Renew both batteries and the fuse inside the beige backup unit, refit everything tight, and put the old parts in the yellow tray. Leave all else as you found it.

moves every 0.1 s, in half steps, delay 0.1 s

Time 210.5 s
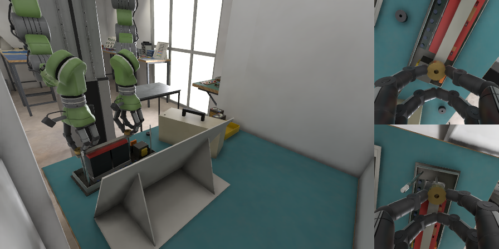C527 R420589374500600500411500546020t518483645i518519645m482505641r482495641e367538429 L448589409500600500404500529020t518517645i518481645m482495641r482505641e427526483

R490498507500452500500t500499500i500501500m500501500r500499500 L491496501500448500500t500501500i500499500m500499500r500501500
R486498507500418500500t500499500i500501500m500501500r500499500 L487498502500416500500t500501499i500499500m500499499r500501499
R481498504500394500500t500499499i500502499m500501499r500499499 L483500500500392500500t500501499i500498499m500499499r500501499
R481498501500382500500t500499499m500502499r500499499 L482500498500382500500t500501499m500499499r500501499
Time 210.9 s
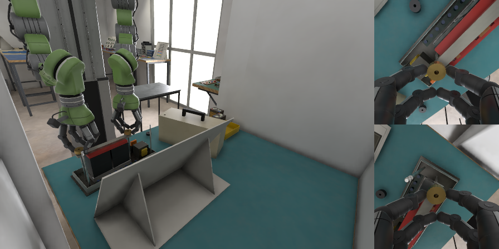C527 R418589375500600500400500505026t519479646i518521646m482507642r482493642e365538430 L446589409500600500401500487026t518520645i518479646m482493642r482507642e427527484

R482498495500378500500 L481498494500378500500m500499500
R483498493500378500500i500499500m500501500r500499500 L484498491500378500500
R486498490500384500500i500499500m500504501r500496501 L489498488500384500500t500498500
R490498490500398500500t500500501i500501501m500510504r500490504 L494498487500400500500t500499501m500494502r500506502
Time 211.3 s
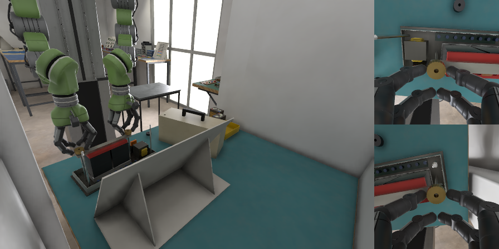C527 R415589373500600500432500427027t519478645i518522645m482509641r482492641e363536431 L443589407500600500446500416028t518521645i518477645m482492641r482508641e426529483

R494500495500438500500t500499501m500510504r500489504 L495500493500438500500t500501501i500500501m500490503r500510503
R497500499500476500500m500508503 L497500499500476500500
R499498503t500499501m500506502r500494502 Lm500493503r500507503
Rr500495501 Lt501502501m500494502r500506502
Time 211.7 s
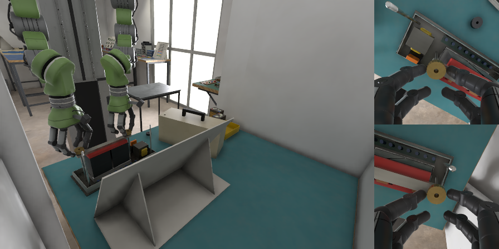C527 R414589372500600500464500407029t519478646i518523646m482519645r482481645e363534431 L442589405500600500482500402028t518521645i518477646m482483644r482517644e426530481

Ri500501500m500504501r500496501 Li500499500m500495502r500505502
Rt500499500 Lm500496501r500504502
Rt500505500i500496500m500497501r500503501 Lt500496500i500504500m500503501r500498501
hold
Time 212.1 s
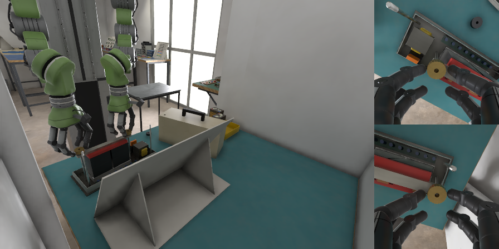C527 R414589372500600500464500407031t519477647i518524646m482523646r482477646e363534431 L442589405500600500481500402031t519523646i518477646m482478646r482522646e426530481

Rm500496500r500504500 Lt500496500r500495500
Rt499500500i500501500m500495500r500505500 Lt500496500i500499500m500504500r500496500
Rt500514494i500480492m500480492r500520492 Lt500493498i500511496m500510496r500490497
Rt500528486i500461479m500463479r500537479 Lt500479491i500532485m500530485r500472486
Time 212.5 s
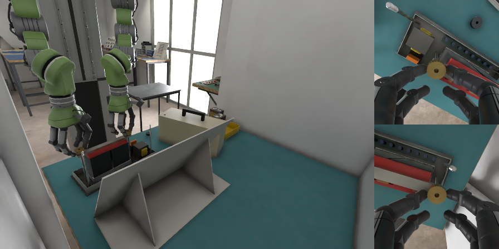C527 R414589372500600500464500407025t518480647i518522647m482517647r482483646e363534431 L442589405500600500481500402025t519519647i518478647m482483647r482517646e426530481

Rt500536478i500451466m500456467r500543467 Lt500468481i500547470m500542470r500459471
Rt500534480i500453469m500468476r500532476 Lt500467480i500547469m500534475r500466475
R502496506500524500500i500454470m500469478r500531478 L502498506500524500500t500467481i500546471m500530479r500469479
R505496511500566500500t500533482i500455471m500470479r500530480 L505496514500566500500t500469483i500544473m500529481r500471481
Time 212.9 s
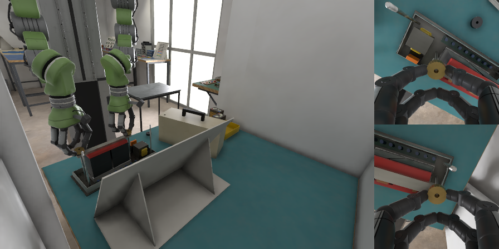C527 R414589372500600500463500407020t518483645i518519646m482505641r482495641e363534431 L442589405500600500480500402020t519517646i518481646m482496640r482505641e426530481

R509496513500600500500 L508496519498600501500m500528481
R512498514500616500500t500532482i500455472m500471480r500529480 L512498518497616499500t500470484i500543474m500528482r500472482
R515498511498622501500t501532483i500457473m500472481r500528481 L516498516499622498500t500471485i500542476m500527483r500473483
R517498507498624501500t501531484i500458475m500472482r500527482 L520496511499622498500i500541476m500526483
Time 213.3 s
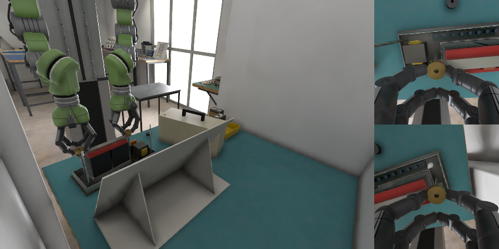C527 R416589375500600500411500454020t518483646i518519646m482505641r482495641e364536431 L444589408500600500420500440020t519517646i518481646m482496641r482506642e426529483

R517498503500622500500m500473482 L519498506500620500500t500472486i500540478m500525484r500474484
R514498500499616498500t500530484i500459476m500473483r500526483 L518498502500616500500t499473486i500539479m500524485r500475485
R511498498498588501500i500460477m500474484r500525484 L514498500499588498500t499473487i500538480m500523486r500476486
R504498499498546501500t500529485i500461478m500475484 L507498500499544498500t500474488i500537481m500522487r500477487
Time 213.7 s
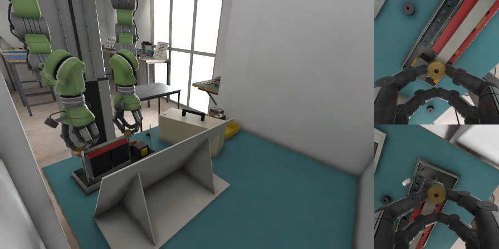C527 R420589375500600500407500536020t519482646i518518646m482505641r482495641e366538430 L448589409499600500402499519020t518517646i518481646m482496641r482506642e427527484

Lt500475488i500536481m500521487r500478487
Rt500528486i500462479m500476485r500524486 Li500535483m500520488
Rr500523486 Lt500476489i500533484m500519489r500480489
R495498503500496500500t500515495i500479492m500487494r500513494 L498498501500496500500t500487495i500518493m500510495r500489495
R495498503500490500500t501500500i500499500m500499500r500501500 L498498501500490500500t501500500i500501500m500501500r500499500
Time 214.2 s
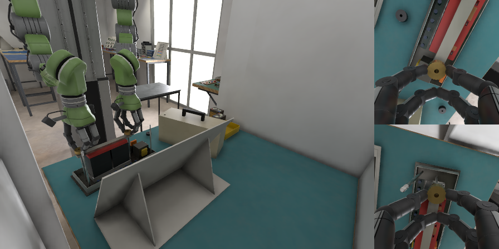C527 R420589374500600500411500546020t519482646i518518646m482505642r482495642e367538429 L448589409500600500404500529021t518518646i518481646m482496642r482506642e427526484

R493498505500468500500t500499500i500501500m500501500r500499500 L494498502500468500500t500501500i500499500m500499500r500501500
R486498505500434500500t500499499i500501499m500501499r500499499 L488498504500434500500t500501500i500499500m500499500r500501500
R483500504500402500500t499499499i500502499m500501499r500499499 L484498501500404500500t500501499i500498499m500499499r500501499
R480500502500386500500t500499500i500502500m500502500r500498500 L482500498500386500500t500502499i500498499m500498499r500502499
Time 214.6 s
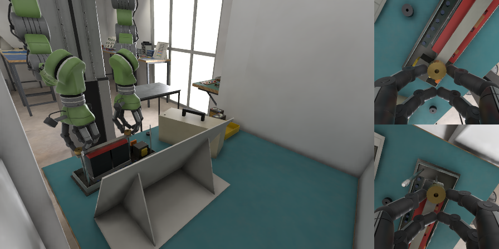C527 R419589375500600500403500524025t519479647i518520646m482507642r482493642e366538430 L447589409500600500400500506026t518521647i518479647m482494643r482508643e427527484

R480498499500378500500t500498499i500504500m500503500r500497500 L482500495500378500500t500504500i500495500m500489502r500510502
R482498495500376500500i500502500 L483498493500376500500m500486503r500512503
R484498491500382500500i500500501m500503500r500497500 L486498490500380500500t500501501i500498501m500487504r500511504
R488498489500390500500t500500501i500500501m500509503r500491503 L491498487500390500500i500501500m500492502r500507502
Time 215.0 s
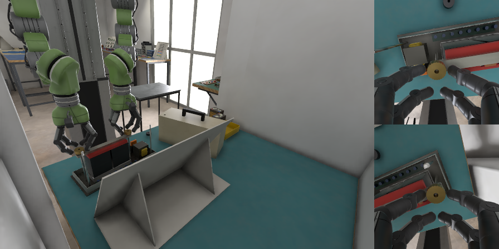C527 R415589374500600500418500442030t519477646i518523646m482510642r482491642e363536431 L444589408500600500430500429033t518524646i518475646m482486644r482516644e426529483

R492500491500418500500m500511504r500489504 L493500490500418500500i500502500m500495502r500504501
R498498497500458500500m500510503r500490503 L497498495498458501500r500503500
Rm500507502r500493502
hold
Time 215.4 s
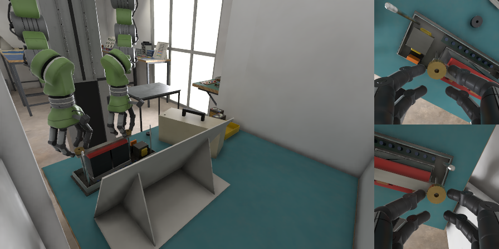C527 R413589372500600500463501407030t519477646i518523647m482519645r482481645e363534430 L442589405500600500481500402032t518524647i518476646m482477647r482523646e426530481

Rt500499500
hold
Rt500503500i500497500m500498500r500502500 Lt500496500i500502501m500503500r500498501
Rt500505500i500495500m500496500r500504500 Lt500494500i500504501m500505500r500496501
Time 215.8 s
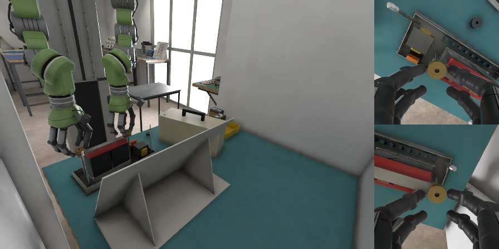C527 R414589372500600500464500407031t519476647i518523647m482523646r482477646e363534430 L442589406500600500481500402031t518523647i518476646m482477647r482524646e426530481

Ri500495500m500496500 Lt500494500i500505500m500505500r500496500
Rt500505500i500499500m500496500r500504500 Lt500499500i500506500m500505500r500494500
Rt499500500m500496500r500504500 Lt500492497i500511496m500509497r500490497
Rt500507497i500488496m500491497r500509497 Lt500478490i500531485m500528486r500471486
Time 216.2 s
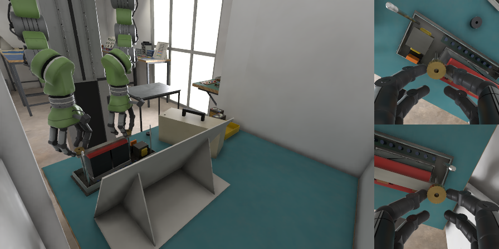C527 R414589372500600500464500407024t519481647i518521647m482519646r482481646e363534430 L442589405500600500481500402025t518520647i518479648m482483647r482519647e426530481

Rt500521490i500467484m500472486r500528486 Lt500467482i500544472m500540474r500460474
Rt500533481i500452469m500459472r500541472 Li500542474m500530479r500470479
R499498503498508501500t500535479i500451465m500464473r500536473 L501498504499508498500t500470484i500540477m500524485r500476485
R503498508498544501500t500535480i500452468m500469478r500531478 L502498511499544498500t500472486i500539479m500522487r500478487
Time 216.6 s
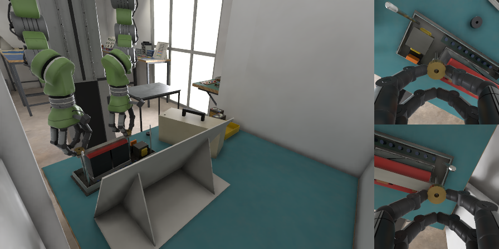C527 R414589372500600500463500407020t519482646i518519646m482505640r482495640e363534430 L442589405500600500481500402020t518517646i518481646m482496641r482505641e426530481

R507498514500584500500t500534481i500453469m500470479r500530480 L506498515500584500500t500473487i500538480m500521488r500479488
R512498514500610500500t500533481i500454470m500471480r500529480 L510498518500610500500i500537480
R515498511500620500500t500532482i500455471m500471481r500528481 L514498517500620500500t500474488i500536481m500520489r500480489
R516498509498622501500t500532483i500456472m500472482r500527482 L516498513499622498500t500475488i500535482m500519489r500481489
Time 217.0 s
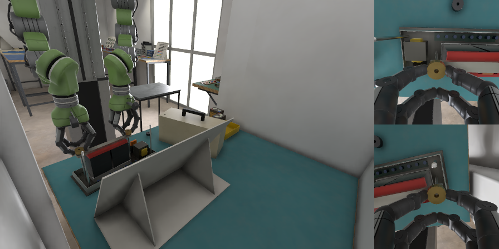C527 R415589374500600500416500445020t518482646i518518646m482505641r482496641e364535431 L443589408500600500427499431020t518517646i518481646m482495641r482505641e426530483

R518498505497624499500t500531483i500456473m500473482 L518498509499622498500i500534483m500518490r500482490
R516498501497620499500t500531484i500457474m500473483r500526483 L518498505501618497500t500476489i500533484m500517491r500482491
R513498498500606500500 L516498501502606499500i500532484r500483491
R507498500500566500500t500530484i500459475m500475483r500525484 L510498500500566500500m500516491
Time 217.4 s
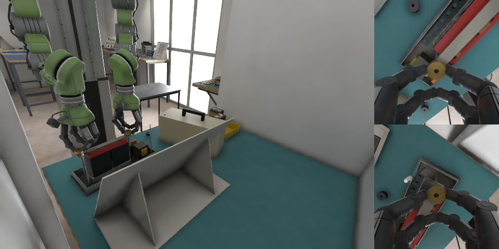C527 R419589375500600500404500527020t518482646i518518646m482505641r482495641e365537430 L447589409500600500400500510021t518518646i518481646m482495642r482506642e427528484

R501498502500526500500t500529485i500459476m500475484r500524485 L504498502500526500500t500477490i500531485m500516491r500484491
Ri500460477m500476485 Lt500478490i500530486m500515492r500485492
Rt500528486r500523486
Rt500522490i500469485m500482490r500518490 Lt500483494i500523491m500511495r500489495
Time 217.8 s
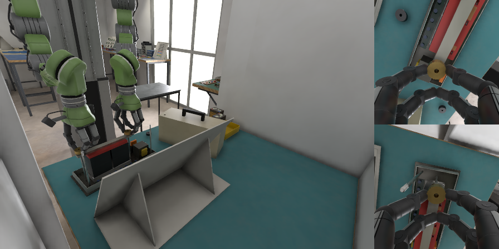C527 R420589374500600500411500546020t518482646i518518646m482505641r482495641e366538429 L448589409500600500404500530021t519518646i518481646m482495642r482506642e427526484

R497498502500494500500t500508497i500489496m500493497r500507497 L498498501498494501500t500494498i500508497m500504498r500496498
R495498503500484500500t500499500i500501500m500501500r500499500 L497498502498482501500t500501500i500499500m500499500r500501500
R489498505500450500500t500499500 L492498503500450500500t500501500i500499500
R485500506500416500500t500499500i500501500m500501500r500499500 L485500503500418500500t500501500i500499500m500499500r500501500
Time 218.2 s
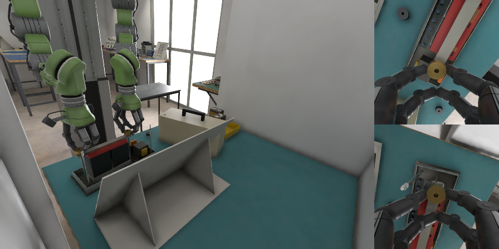C527 R420589375500600500407500538024t518480646i518520647m482507642r482493642e366538429 L448589409500600500402500520025t518520647i518479647m482494642r482507642e427527484

R482500503500394500500t500499500i500502500m500501500r500499500 L483500500500394500500t500501500i500498500m500498500r500502500
R481500501500382500500t500497500i500504500m500503500r500497500 L481500496500382500500t500504499i500495500m500493501r500507501
R481498496500378500500i500503500 L483498493500378500500i500496500m500488503r500511503
R483498493500378500500t500498499i500501500m500503500r500497500 L486498490500378500500i500499500m500488503r500512503
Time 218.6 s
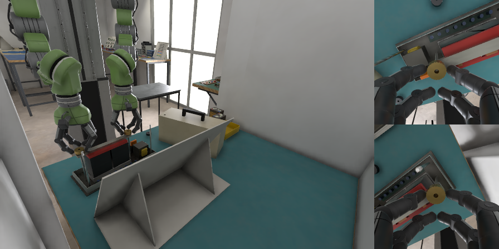C527 R416589375500600500407500462029t518477647i518522647m482509642r482491642e364536431 L444589408500600500415500447031t518523647i518476647m482489643r482511643e426529484

R488498489500384500500t500501500m500509503r500491503e499494496 L489498488500384500500t500500501m500490503r500509503
R490500490500400500500t500501500i500501500m500511503r500489503e501496494 L492498488500398500500t500499501r500506502e500500486
R494498495500438500500i500501500m500511503r500489503e502496496 L495498493500438500500t500499500m500496501
R497496499500476500500m500507502r500493502e502496496 L497498499500476500500
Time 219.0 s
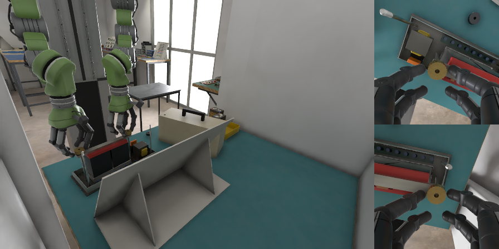C527 R414589372500600500459500409030t518477646i518523647m482518645r482482644e363535431 L442589406500600500477500403032t518524647i518476647m482478646r482522646e426530481

R499498503 Lr500501500
Rm500502501r500498501
hold
hold
Rt500504500i500495500m500496500r500504500 Lt500495500i500506500m500504500r500495500
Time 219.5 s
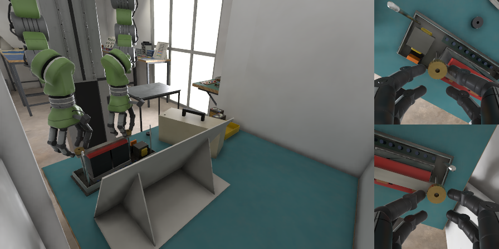C527 R413589372500600500464500407031t518477646i518524647m482523646r482477646e363535430 L442589406500600500481500402032t518523646i518476647m482477646r482523647e426530481

hold
Rt500504500i500495500m500495500r500504500 Li500506500m500504500r500495500
Rt501500500i500498500m500495500r500504500 Lt500501500i500501500m500504500r500495500
Rt500506498i500490497m500492498r500508498 Lt500498500i500503499m500501500r500498500
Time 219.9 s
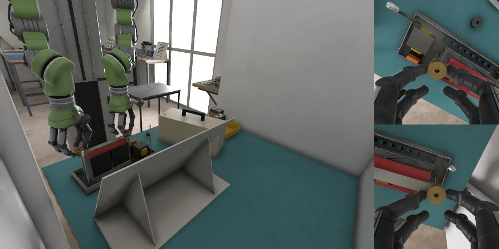C527 R413589372500600500464500407025t518480647i518521647m482519646r482481646e363535430 L442589406500600500481500402025t518521647i518480647m482481646r482518647e426530481

Rt500521491i500470486m500473487r500527487 Lt500484494i500523490m500520492r500480491
Rt500533482i500455471m500459472r500541472 Lt500470485i500541476m500537478r500463477
Rt500536479i500451465m500462471r500538471 Lt500462477i500549464m500544468r500457467
R502498506500524500500i500452467m500468476r500532477 L502498506500524500500t500465480i500546469m500531478r500469478
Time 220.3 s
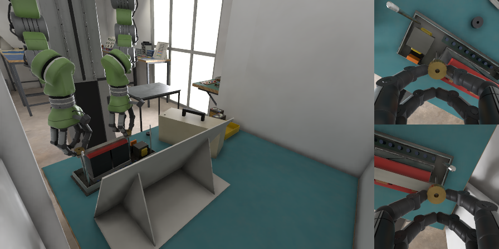C527 R413589372500600500463500407020t518482646i518518646m482505641r482495640e363535430 L442589406500600500481500402021t518519646i518482646m482494641r482504641e426530481

R505498511498564501500t500534481i500453469m500469478r500531479 L504498512499566498500t500466481i500546470m500530480r500471480
R510498515498598501500t500533481i500454470m500470479r500530480 L509496516499600498500t500468482i500545471m500529481r500472481
R512498514497616499500t500533482m500470480 L511496516500616500500t500468483i500544472m500528482r500472482
R515498511499622498500t500532483i500455472m500471481r500529481 L516498513500620500500t500469483i500543473r500473482
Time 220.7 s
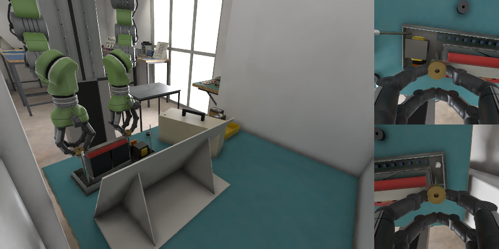C527 R415589374500600500423500436020t518482646i518518646m482505641r482495641e364536431 L443589408500600500435500424020t519518646i518482646m482494641r482504641e426530483

R517498507500624500500i500456473m500472481r500528482 L517498510500622500500t500469484i500543474m500527483r500474483
R517498503500622500500t501531484i500457474m500473482r500527483 L519496506500620500500t500470484i500542475m500526483r500475483
R516498499500616500500t501530485i500459475m500474483r500526483 L518498502500616500500t500471485i500541476m500525484r500475484
R511498498500588500500t501529485i500460476m500475484r500525484 L513498501500588500500r500476485
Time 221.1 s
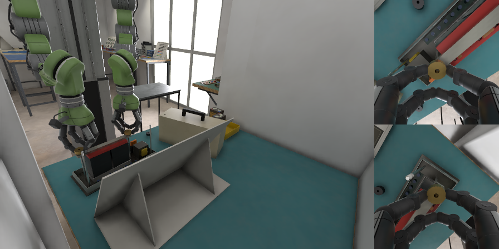C527 R419589375500600500402500518020t518482646i518518646m482505641r482495641e365538430 L447589409500600500400500500020t519518646i518482646m482494641r482504641e427527484

R504498499498544501500t500528486i500461478m500476485r500524485 L506496501499544498500t500471486i500540477m500525485
Rr500523485 L500498500499512498500
R497498502500502500500 L498498501
Rt500527487i500462479m500477486r500523486
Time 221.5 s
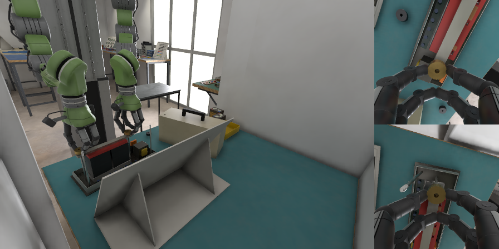C527 R420589374500600500411500546020t518482646i518518646m482505642r482495641e367538429 L448589409501600500404501530020t519518646i518482646m482494642r482504641e427526484

R497498502500500500500 Lt499472486i500539478m500523486r500477486
Lt499473487i500538479r500478486
Rt500521491i500470486m500482490r500517490 Lt500479491i500530486m500518490r500483490
R497498502500494500500t500507497i500489496m500493497r500506497 L497498502500494500500t501493497i500511496m500506497r500494497
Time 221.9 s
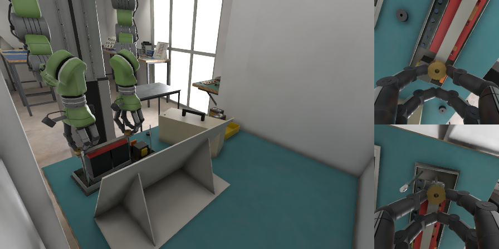C527 R420589374500600500411500546020t518482646i518518646m482505642r482495641e367538429 L448589409501600500404501529020t518518646i518482646m482494642r482504641e427526484

R495498503500482500500t500499500i500501500m500501500r500499500 L497498502500482500500t501500500i500499500m500499500r500501500
R489498505500450500500t500499500i500501500 L489498502498450501500t500501500
R485498506500416500500t500499500i500502500m500502500r500499500 L485498503498418501500t500501500i500499500m500499500r500501500
R482500503500394500500t500499500i500502500m500502500r500499500 L483498500500394500500t500502500i500499500m500499500r500502500
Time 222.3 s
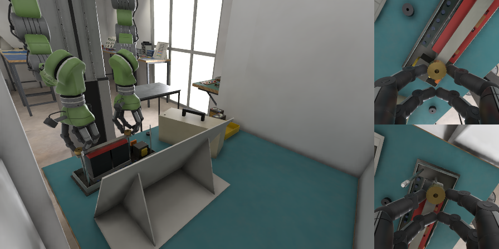C527 R419589375500600500403500523025t518479646i518520647m482507642r482493642e366538430 L447589409500600499400500505026t519521646i518479647m482492642r482506642e427527484

R480500499500382500500t500497500i500504500m500503500r500497500 L482498498500382500500t500504500i500497500m500497500r500503500
R482498495500378500500t500497499i500502500 L483498493500378500500
R483498493500378500500 L486500490500378500500t500501500
R486498490500384500500t501500500m500508502r500491502 L489500488498384501500t500499500m500492503r500509503
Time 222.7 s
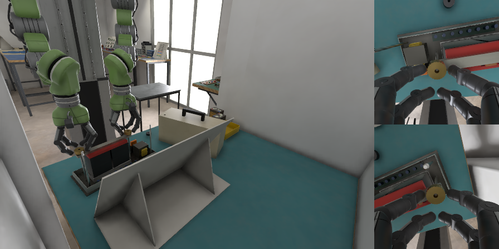C527 R415589374500600500418500443031t518476646i518523647m482510642r482491642e364536431 L444589408500600500430500429032t519524646i518476647m482490642r482509642e426529484

R490498490500400500500t500501501m500510503r500489503 L492500488498400501500t500499500m500490503r500512504
R495498493500438500500t500501501i500501500m500511504r500489504 L495498493500438500500m500490503r500512504
Rr500493503 Lm500493502r500508502
R499498503m500505501r500496501
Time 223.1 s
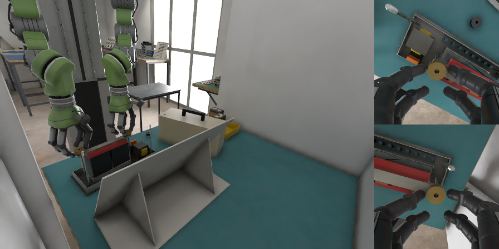C527 R414589372500600500464500407031t518476647i518523647m482520646r482480646e363534430 L442589406500600500481500402031t519523646i518476647m482480645r482520646e426530481

Lm500497501
Rr500498500
R499498503500500500500 Lr500501500
Rt500505500i500495500m500496500r500504500 Lt500495500i500506500m500505500r500496500
hold
Rt500505500i500495500m500496500 Lt500495500m500505500
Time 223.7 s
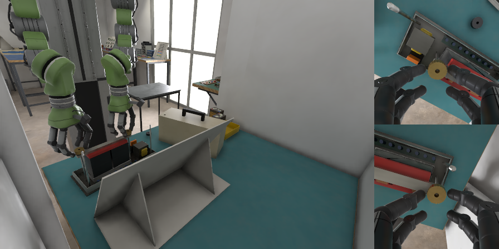C527 R413589372500600500464500407030t518477647i518523647m482523646r482477646e363534430 L442589406500600500481500402030t519522646i518477647m482477647r482523646e426530481

Rt501500500i500499500m500496501r500504501 Lt500501500i500501500m500505500r500496501
Rm500496501r500504501 Lt500498499i500503499m500501499r500499500
Rt500509497i500488496m500490497r500509497 Lt500484493i500523490m500520491r500480491
Rt500524490i500468485m500471485r500528485 Lt500470485i500541477m500537478r500463478
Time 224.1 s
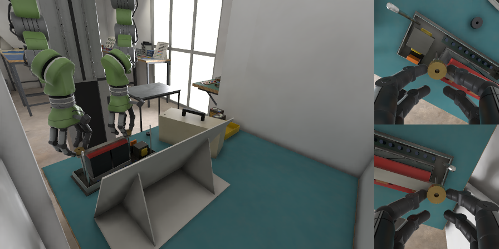C527 R413589372500600500464500407025t519479647i518521647m482518647r482482647e363534430 L442589406500600500481500402025t519521647i518480647m482483647r482518647e426530481

Rt499535481i500453470m500459471r500541471 Lt500462477i500550464m500544467r500456467
R502498506500524500500i500454470m500468477r500532477 L501498504500522500500t500463478i500548465m500533475r500467475
R505498511500566500500t500532483i500457474m500473483r500527483 L502498511500564500500t500464479i500548467m500532476r500468477
R510498515498600501500t501529485i500460477m500476486r500523486 L507496517500600500500t499465480i500547467m500531477r500469478
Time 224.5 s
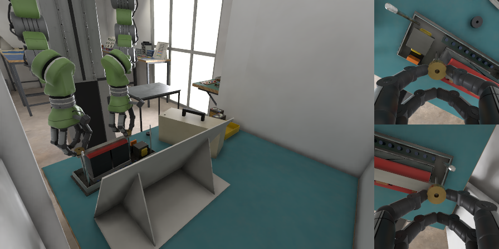C527 R414589372500600500458500409020t518482646i518518646m482505641r482495640e363534430 L442589406500600500475500403020t519518645i518482646m482496641r482505641e426530481

R512498514498616501500t501528486i500461479m500478487r500522488 L511496516498618501500t499466481i500547468m500530478r500469479
R515498511499620498500t500526487i500463480m500480488r500520489 L515498514498622501500i500546469m500530479r500470479
R517498507499624498500t500525488i500465482m500481489r500519490 L517498510499622498500t500467482i500546470r500470480
R517498503500622500500t500524489i500466483m500483490r500517490 L517498507499620498500i500545471m500529480r500471480
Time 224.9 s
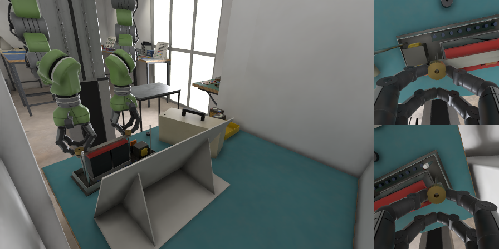C527 R416589375500600500406500465020t519482646i518519646m482505642r482495641e364537431 L445589409499600500414499449020t518518646i518482646m482496641r482505641e426529484

R516498499500616500500i500468484m500484491r500516491 L517498503500616500500t500468482
R511498498500588500500t500523490i500469485m500485492r500516492 L513498501500588500500t500468483i500544472m500528481r500472481
R504498499498544501500r500515492 L506498501500544500500
Rt500522491i499470486m500486493
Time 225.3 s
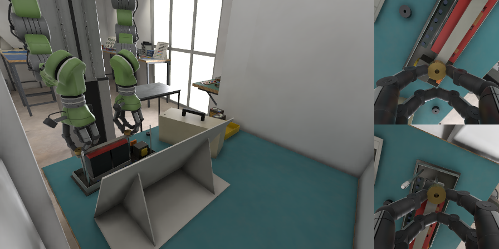C527 R420589375500600500409500541020t518482646i518519646m482505642r482495642e366538429 L448589409500600500403500524020t519518646i518482646m482496641r482505641e427526484

R497498502500502500500r500514493
Rt500521491i499471487m500487493r500513493
R497498502500500500500t500521491i499473488m500488494r500512494
Rt500520492i499474489m500489495r500511495 Lt500469484i500543473m500527482r500473482
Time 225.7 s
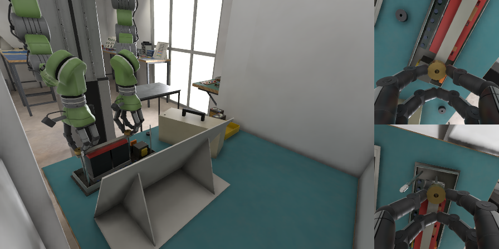C527 R420589374500600500411500546021t518481647i518518646m482505642r482495642e367538429 L448589409500600500404500529020t519518646i518482646m482496641r482505641e427526484

Ri499475489
Rt500519492i499475489m500490495r500510495 L498496504
Ri499475490
Rt501518493i499476490m500491495r500509496
Ri499476490
Ri499477490 Li500543474r500473483
Rt500514495i499482493m500494497r500506497 Lt500476489i500534482m500521487r500479488
R497498502500494500500t500505498i500494498m500498499r500502499 L497498502500496500500t500492497i500513496m500508497r500492497
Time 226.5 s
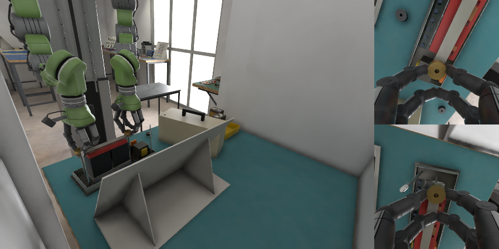C527 R420589374500600500411500546021t519481647i518518647m482506642r482494642e366538429 L448589409500600500404500529020t519518646i518482646m482496641r482505641e427526484

R495498503500482500500t500499500i500501500m500501500r500499500 L495498503500484500500t500501500i500500501m500499500r500500499
R489498505500450500500t500499500i500501500m500501500r500499500 L491498504500450500500t500501500i500499500r500501500
R485500506500418500500t500499500i500502500m500502500r500498500 L485498503500416500500t500502499i500499499m500499499r500501499
R482500503500394500500t500499500i500502500m500502500r500498500 L481498501500394500500t500502500i500499499m500499500r500501500
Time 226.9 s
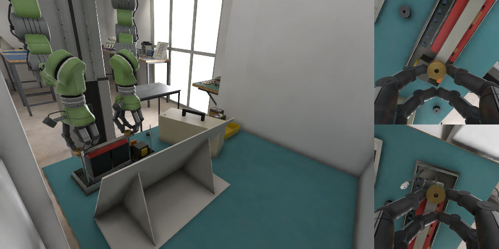C527 R419589375500600500405500531025t519479647i518520647m482507643r482493643e366538430 L447589409500600500401500513025t519520646i518479647m482494642r482507642e427527484

R481500501500382500500t500496499i500505500m500508501r500492501 L481498496500382500500t500503500i500498499m500497500r500503500
R481498496500378500500i500503500m500512503r500489503 L483500493500378500500t500502500r500502500
R483498493500378500500m500512503r500488503 L486500490499378498500t500499500
R488498489500384500500t500501500m500509503r500491503 L489500488499384498500t500499500m500494502r500506502
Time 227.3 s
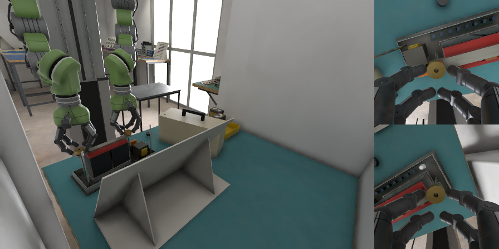C527 R415589374500600500412500452032t519475647i518524647m482514644r482486644e364536431 L444589408500600500422500437030t519523646i518477646m482491642r482510642e426529483

R490498490500398500500 L491498487498400501500t500500501m500490503r500510503
R495498493500438500500m500503501r500497501 L495498493498438501500m500490503r500510503
Lm500492503r500508503
L499498503500496500500t500501500m500494502r500505502
